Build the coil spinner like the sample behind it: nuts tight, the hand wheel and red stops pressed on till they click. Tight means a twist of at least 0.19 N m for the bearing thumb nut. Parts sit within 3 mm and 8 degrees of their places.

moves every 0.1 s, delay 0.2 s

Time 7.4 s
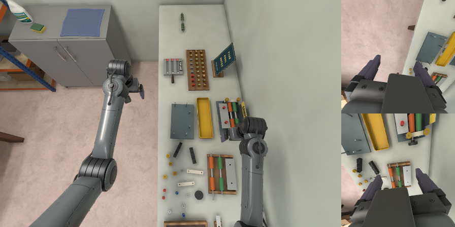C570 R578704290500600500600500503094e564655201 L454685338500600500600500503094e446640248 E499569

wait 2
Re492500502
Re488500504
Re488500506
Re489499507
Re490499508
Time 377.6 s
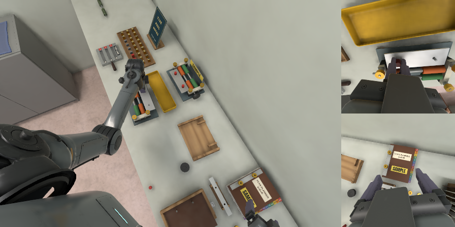C568 R587678220538582543575500434094e495641147 L460713369500600500510500401014e443647282 E542569

hold
L500498500500500500512
hold
hold
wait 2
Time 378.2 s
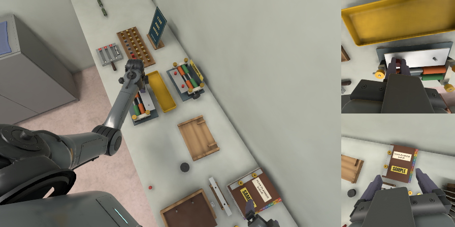C568 R587678220538582543575500434094e495641147 L460713369500600500510500401014e443647281 E542569

hold
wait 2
L500493500
L500484498
L501475491
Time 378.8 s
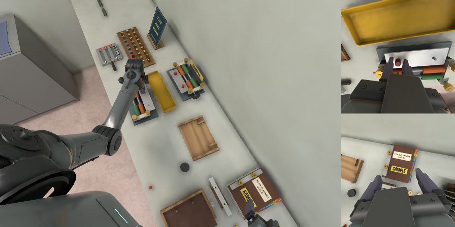C568 R587678220538582543575500434094e495641147 L460712369500600500510500401026e443647281 E542569

L502471481
L504479464
L506490450
L507497442499501500500e478508457
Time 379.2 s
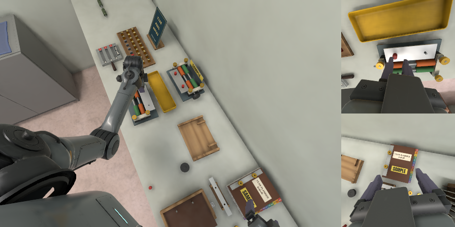C568 R587678220538582543575500434094e495641147 L461702365500600501510501401026e440649277 E542569

L507500441e476504456
L507501441500502500500
L507501441
L507501440499502500500
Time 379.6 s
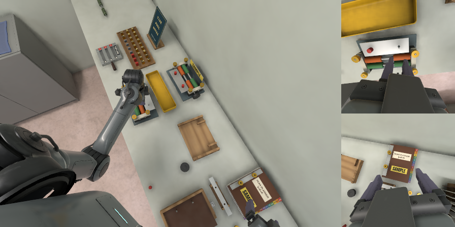C568 R587678220538582543575500434094e495641147 L464699342500600501510501400026e431651259 E542569

L506500441499502500500
L506500442
L507501442499502500500
L507501442
